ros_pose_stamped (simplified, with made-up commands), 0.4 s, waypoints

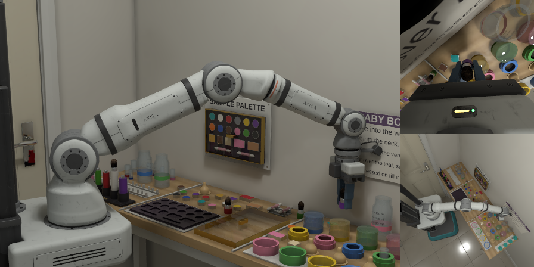R 741 -224 87, 0 0 -100, -24 -97 0, 27. Base. Camera -371 -1378 613, 48 85 -21, 87 -50 0
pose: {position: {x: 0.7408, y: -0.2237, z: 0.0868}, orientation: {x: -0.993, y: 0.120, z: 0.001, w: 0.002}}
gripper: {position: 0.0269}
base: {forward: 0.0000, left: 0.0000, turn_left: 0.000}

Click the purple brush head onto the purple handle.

pose: {position: {x: 0.6535, y: -0.1124, z: 0.1083}, orientation: {x: -0.988, y: 0.155, z: 0.004, w: 0.000}}
gripper: {position: 0.0185}
